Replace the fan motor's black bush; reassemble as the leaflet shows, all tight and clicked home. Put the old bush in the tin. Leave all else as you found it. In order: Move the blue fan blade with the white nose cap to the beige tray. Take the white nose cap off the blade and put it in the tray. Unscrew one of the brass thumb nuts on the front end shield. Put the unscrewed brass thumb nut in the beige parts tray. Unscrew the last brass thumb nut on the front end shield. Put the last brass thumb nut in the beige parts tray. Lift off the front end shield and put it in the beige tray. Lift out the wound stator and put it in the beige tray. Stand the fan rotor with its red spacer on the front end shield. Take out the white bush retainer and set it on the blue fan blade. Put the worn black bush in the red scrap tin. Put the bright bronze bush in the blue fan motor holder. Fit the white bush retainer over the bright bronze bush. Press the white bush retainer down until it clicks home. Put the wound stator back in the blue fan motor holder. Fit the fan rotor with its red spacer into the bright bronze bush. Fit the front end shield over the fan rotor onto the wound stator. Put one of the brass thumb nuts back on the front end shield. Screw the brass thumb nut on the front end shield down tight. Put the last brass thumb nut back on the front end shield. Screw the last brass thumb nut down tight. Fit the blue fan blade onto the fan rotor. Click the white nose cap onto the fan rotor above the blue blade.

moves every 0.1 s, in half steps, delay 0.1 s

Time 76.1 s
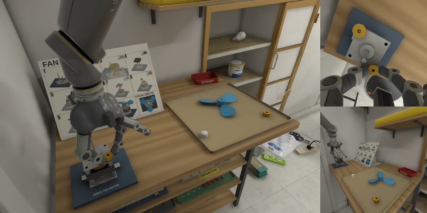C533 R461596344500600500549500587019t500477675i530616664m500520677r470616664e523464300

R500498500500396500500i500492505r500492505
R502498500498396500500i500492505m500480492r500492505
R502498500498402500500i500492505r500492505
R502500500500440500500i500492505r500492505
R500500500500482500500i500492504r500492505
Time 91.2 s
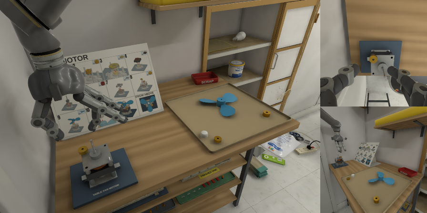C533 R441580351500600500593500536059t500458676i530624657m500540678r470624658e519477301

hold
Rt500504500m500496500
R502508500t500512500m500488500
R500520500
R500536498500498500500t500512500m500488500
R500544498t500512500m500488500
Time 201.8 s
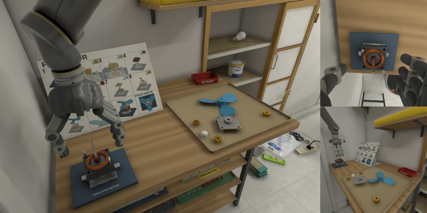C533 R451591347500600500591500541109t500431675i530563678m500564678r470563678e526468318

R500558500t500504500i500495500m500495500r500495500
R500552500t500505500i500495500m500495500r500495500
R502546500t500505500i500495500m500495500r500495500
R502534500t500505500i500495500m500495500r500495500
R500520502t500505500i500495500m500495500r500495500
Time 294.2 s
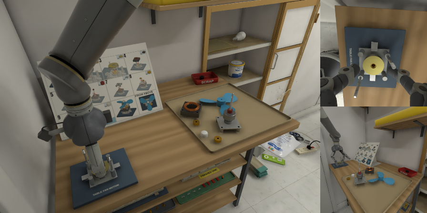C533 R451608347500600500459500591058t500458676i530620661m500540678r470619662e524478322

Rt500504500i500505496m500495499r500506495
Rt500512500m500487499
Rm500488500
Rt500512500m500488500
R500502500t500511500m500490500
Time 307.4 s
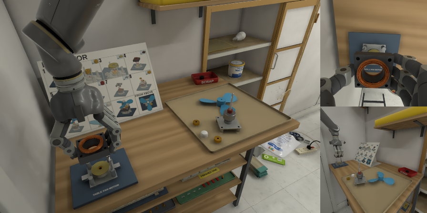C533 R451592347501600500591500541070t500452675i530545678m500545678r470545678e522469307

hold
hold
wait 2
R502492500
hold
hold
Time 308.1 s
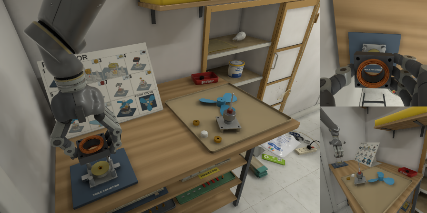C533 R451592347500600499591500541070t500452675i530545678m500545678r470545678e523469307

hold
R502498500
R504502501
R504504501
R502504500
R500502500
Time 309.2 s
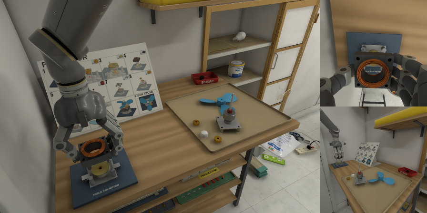C533 R451596348500600499591500541070t500452675i530545678m500545678r470545678e522471307

hold
hold
R502502500
R502510500
R500518500
R500524500
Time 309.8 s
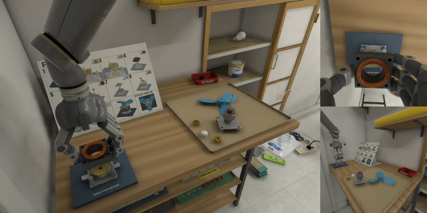C533 R451598347500600499591500541070t500452675i530545678m500545678r470545678e522472307

R500526500
R502526500
R502520500
R502516500
R500508500
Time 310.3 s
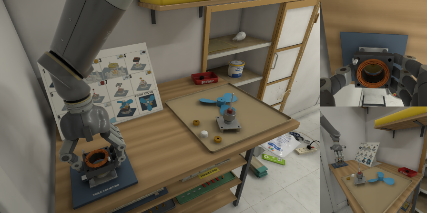C533 R451606347500600499591500541070t500452675i530545678m500545678r470545678e520478308

R500504500
hold
hold
R502500500t500524496i500489499m500483497r500490499
Rt500517500i500498501m500491501r500498501
Rt500495506i500530503m500509504r500525504
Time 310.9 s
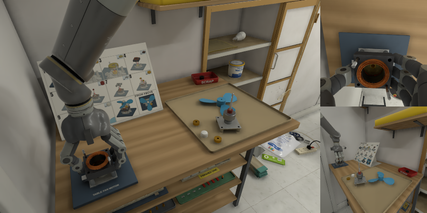C533 R451608347500600500591500541070t500451676i530545678m500545678r470546678e520479309

Rt500471505i500554495m500530504r500558493
R504502501t500457499i500566484m500537500r500564486
Rt500461496i500548481m500536496r500555477
Ri500531482r500526486
Ri500516488r500515489
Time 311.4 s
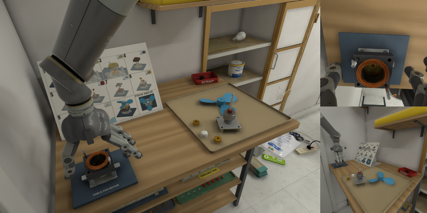C533 R451608347500600499591500541152t500411678i530616664m500587679r470618663e520479309

Rt500496498r500507494
R500498500t500502499m500496500
R500490500t500511499m500488500
R502482500
R504472501t500510499m500490499
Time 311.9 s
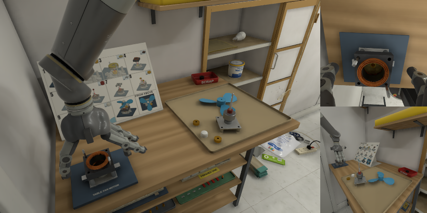C533 R451606347500600499591500541139t500417676i530620661m500579679r470625657e520478308

R508466503500502498500t500508499m500490499
R524466512500504498500t500508500m500489500
R543470521500506498500t500507500m500488500
R564470531500508498500t500507500m500488500e524444516
R577468537500508498500t500507500m500488500
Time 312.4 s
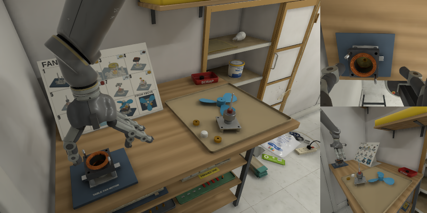C533 R460597352501600500593499537113t500428676i530620661m500564678r470625657e524466309

R585468540500510498500t500508500m500488500
R588472543501510496500t500508500m500488500
R590474543501510496500t500509500m500488500
R590474545501512496500t500509500m500488500
R590476545501512496500t500510500m500488500
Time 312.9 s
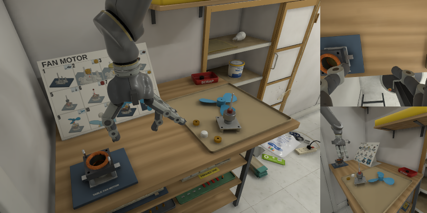C533 R485589363502600501596498527085t500438676i530620661m500546678r470625657e534451314

R590478545501510496500t500510500m500488500
R590478543501510496500t500510500m500490500
R590478543501510496500t500509500m500495500
R592480543501510496500t500511500m500496500
R592482543501510496500t500512500
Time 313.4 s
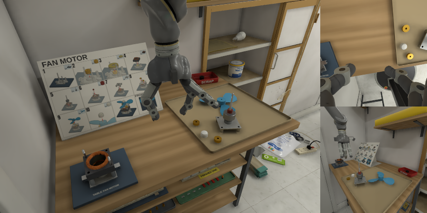C533 R510583375505600501598495518059t500451676i530620661m500534678r470625657e544441320

R590484545501512496500t500512500
R590484545499512496500t500501500m500498500
R590484543499510496500t500507498i500503497m500488497r500498501
R592486543501510496500t500504499i500505496m500501500r500500499
R590488543501510496500t500508498i500504496m500493498r500499500
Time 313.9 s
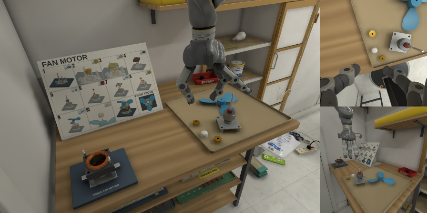C533 R536579387508600500599492507041t500462675i530619662m500526677r470623658e553435326

R585492540501510496500t500504500i500503497m500506501r500502498
R575494536501508496500i500505496m500504501
R564498531500508498500i500503497e526498526
R551502524500506498500t500500501i500503497
R539506520500504498500i500505496
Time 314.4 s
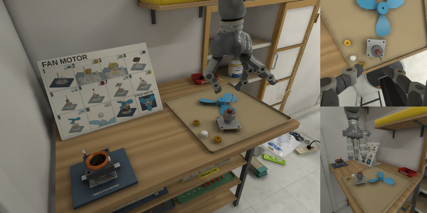C533 R555578396510600500600490500043t500466675i530619662m500532678r470625656e560434333

R522508512500504498500i500505496
R509508506i500505496
R504506503i500504496
R502502500i500502498
hold
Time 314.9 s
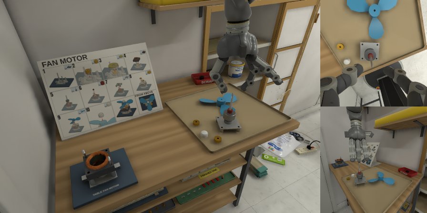C533 R559580398510599500599490498043t500465676i530622659m500532678r470625656e561435335

Ri500504497
hold
Ri500502498
hold
R498500500
hold
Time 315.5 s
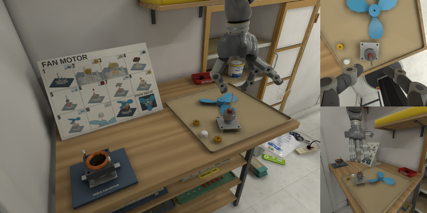C533 R559580398510599500599490498043t500465676i530625657m500532678r470625656e560435335

hold
hold
R500510500t500505500m500495500
R500522500
R500536500t500505500m500495500
R500546500t500505500m500495500
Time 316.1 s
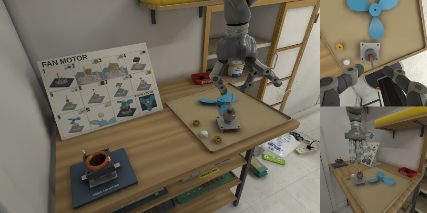C533 R558582398511599500599489498037t500468676i530625657m500529678r470625656e560436336

R500550498t500505500m500495500
R500550498t500505500m500495500
R500540498t500505500m500495500
R500526500t500505500m500495500
R500512500t500505500m500495500
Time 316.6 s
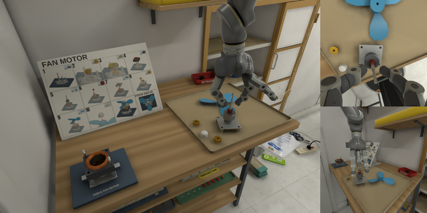C533 R558596397511599499599489498023t500475676i530625657m500521678r470625656e556445343

Rt500505500m500495500
Rt500505500m500495500
Rt500505500m500495500
Rt500505500m500495500
Rt500505500m500495500
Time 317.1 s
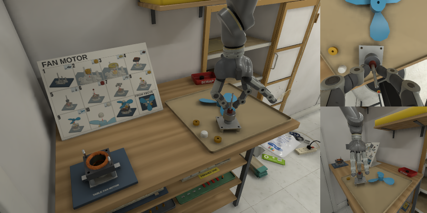C533 R558597397510599500599490498009t500482676i530625657m500514678r470625656e556445343

Rt500505500m500495500
Rt500501500m500498499r500500501
Rt500505497i500497503m500490495r500498502
Rt500510495i500493506m500482491r500494505
Rt500514493i500493506m500478489r500493506
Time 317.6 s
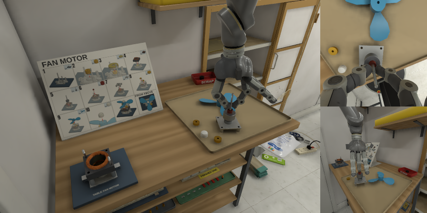C533 R558597397510599500599490498003t500485676i530623659m500511678r470623658e556445343

Ri500493506r500492506
R500498500i500492506r500492506
R500492500i500492506r500492506
R500482500i500492506r500492505
R498472500i500492505r500492505
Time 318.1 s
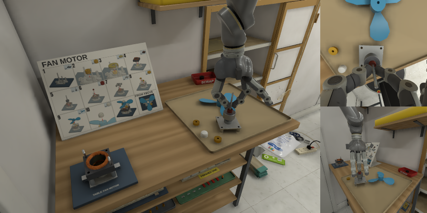C533 R558596397510599500599490498002t500486675i530612667m500511677r470613666e556445343

R492464497500498500500r500492505
R474464488500496500500i500497502r500492505
R453470476500494500500i500496502r500492505
R430476467500492500500i500496502r500491504
R416478458500490500500i500497501r500493503
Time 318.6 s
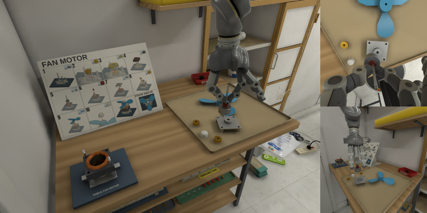C533 R551588394510599500599490501002t500486675i530604672m500511677r470601673e556440336

R406478455500488500500i500497501r500495502
R402480452500488500500i500496502
R402484454500488500500i500495503
R402486454498488500500i500495502e473506463
R402488452498488500500e475508468
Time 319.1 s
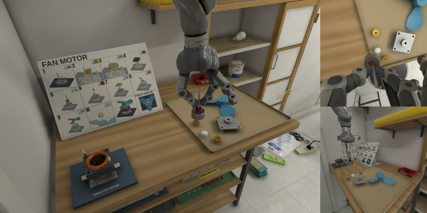C533 R521582380510599501599489514002t500486675i530598675m500511677r470595676e545440321

R402488452500490502500
R402488452500490502500i500499500
R402490454500488500500
R402492454500488500500
R402494452500488502500
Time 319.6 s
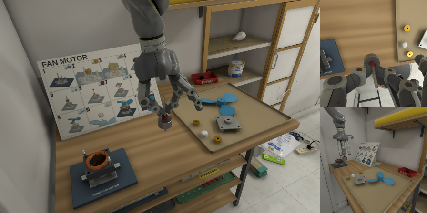C533 R494580367510599502597489524002t500486675i530595676m500511677r470595676e537445312

R400492452500488502500
R402494452500488502500
R402498454500488502500
R406500455500488502500
R414502458500490502500
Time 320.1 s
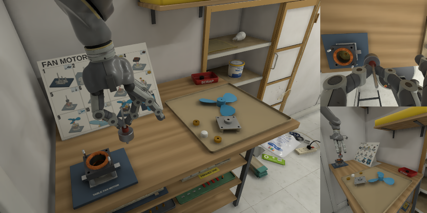C533 R467579355510599503593490535002t500486675i530595676m500511677r470595676e528456305

R423504463500492502500
R438508472502492502500
R453514478500494502500
R474522486500496502500
R490530496
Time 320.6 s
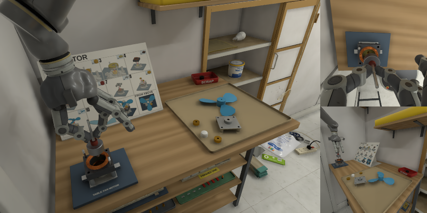C533 R451583347509600504591490541002t500486675i530595676m500511677r470595676e522468303

R498526500
R500516500
hold
hold
hold
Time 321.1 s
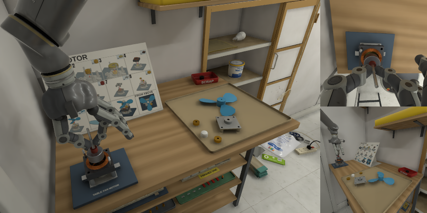C533 R451588347508600504591491541002t500486675i530595676m500511677r470595676e521471304

hold
R500502500
R500506500
R500510500502500498500
R500512500
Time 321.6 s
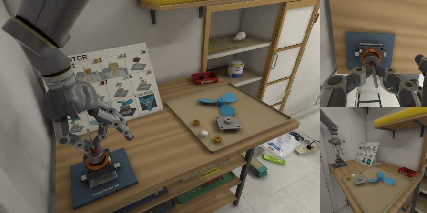C533 R451589347509599505591490541002t500486675i530595676m500511677r470595676e521472304

R500514500
R500514500
R502512500
R500506500
R500504500
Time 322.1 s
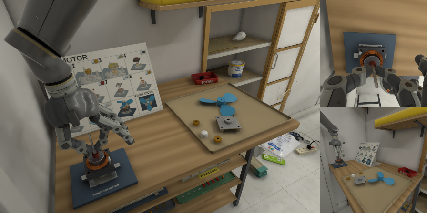C533 R451593347509599505591489541002t500486675i530595676m500511677r470595676e520474304

R500504500
R502506500
R502506500
hold
hold
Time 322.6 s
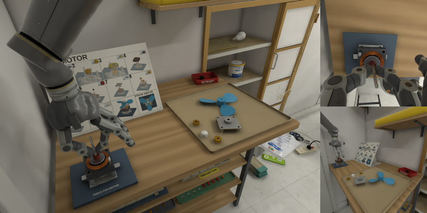C533 R451595347509599505591490541002t500486675i530595676m500511677r470595676e520476304

hold
R500500500
R500502500
R500506500
R500506500
R502506500
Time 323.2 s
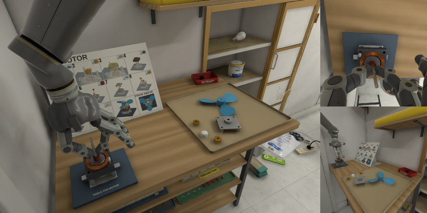C533 R451596347509599505591490541002t500486675i530595676m500511677r470595676e519477304

R500504500
hold
hold
hold
R502498500t500509497m500489495
Rt500492504i500499501m500506503r500498501
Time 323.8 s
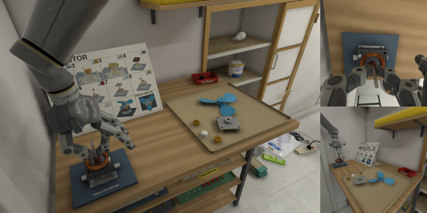C533 R451597347509599505591490541002t500486675i530595676m500511678r470595676e519477304

Rt500459510i500497501m500541508r500497501
Rt500433504i500496502m500571503r500496502
Rt500433498m500561500
Rt500455493m500537495
Rt500474493m500522494
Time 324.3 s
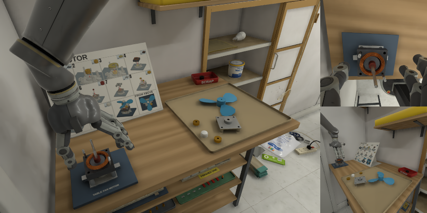C533 R451597347509599505591490541133t500420681i530591678m500577682r470591678e519477304

Rt500487495
Rt500494498
R500496500t500505498i500491500m500493498r500491500
R500486500t500510499i500488500m500489499r500488500
R500468500i500488500m500490499r500489500
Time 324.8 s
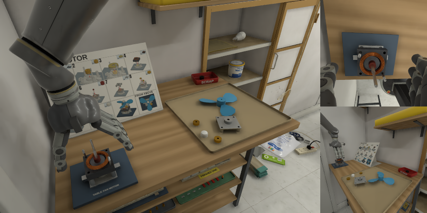C533 R451596347509599505591490541148t500413677i530586679m500585679r470586679e519477304

R500448500t500509499i500489499m500490499r500489499
R502436500t500507500i500489500m500489500r500489500
R502432498t500507500i500489500m500488500r500489500
R510440504t500507500i500495500m500495500r500490500
R522452512500504500500t500507499i500495500m500495500r500495500
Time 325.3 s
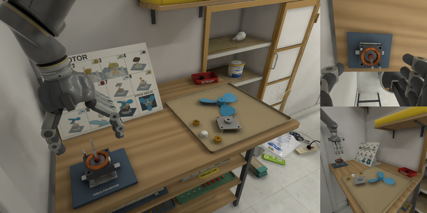C533 R451580347509599505591490541118t500426677i530567678m500567678r470567678e523466302

R547468524498506500500t500507499i500495500m500496500r500496500
R570480533498508500500t500501500i500499500m500499500r500499500
R586490542498510502500t500501500i500497500m500496500r500496500
R596500546500510502500t500501500m500498500r500499500
R600506548500512502500t500501500i500499500m500499500
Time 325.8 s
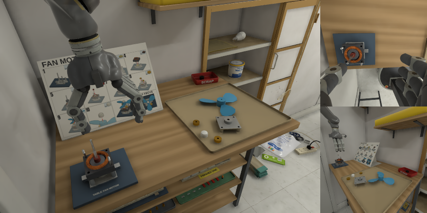C533 R471575357507600504594492534109t500430676i530563678m500563678r470562678e531450305

R598512548498512502500t500508500i500496500m500496500r500497500
R598514546498510500500t500504500i500499500m500499500r500501500
R598518546500510500500t500506500i500497500m500497500r500498500
R596520546500512502500t500501500i500501500m500502500r500502500
R596522546500510502500r500501500
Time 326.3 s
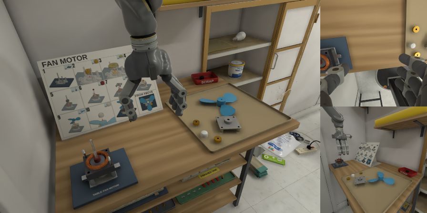C533 R495579368506600502597494524102t500436676i530561678m500561678r470561678e538443311

R596524548500510502500t500499500m500502500e533486548
R596526546498512502500
R596528546498512502500i500501500
R594530545500510502500
R594532545500510502500
